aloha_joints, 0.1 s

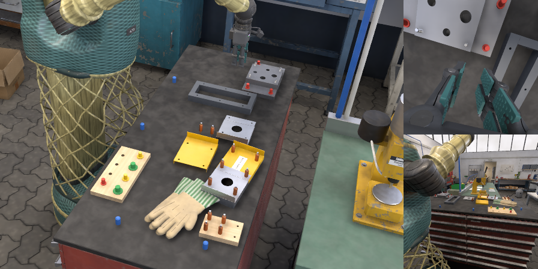R joints 126 2 55 104 -56 -55 67, 614 180 126, 2 0 -100, 21 -98 1, 30. Torso joints 713. Base. Camera 1363 -1544 1214, -36 69 -62, 86 50 7
[2.206, 0.041, 0.967, 1.815, -0.985, -0.967, 1.175, 0.27, 0.713, 0.000, 0.000, 0.000]

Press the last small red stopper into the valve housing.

[2.229, 0.129, 0.931, 1.906, -1.017, -0.951, 1.164, 0.27, 0.714, 0.000, 0.000, 0.000]
